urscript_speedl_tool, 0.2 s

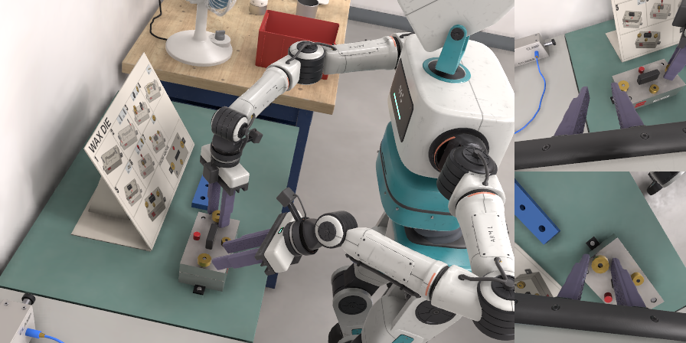R 45 1072 1140, 0 100 0, 56 -1 -83, 39. L 59 976 925, -71 64 28, 38 1 93, 40. Base. Camera 1150, 8 63 77, 99 -13 0

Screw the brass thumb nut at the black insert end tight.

speedl(in_tool([0.001, -0.001, 0.000, 0.00, 0.00, 0.00]), a=5) # right
rq_move(255) # right
speedl(in_tool([0.000, 0.000, 0.000, 0.00, 0.00, 0.00]), a=5) # left
rq_move(175) # left
set_base([0.000, 0.000, 0.00])
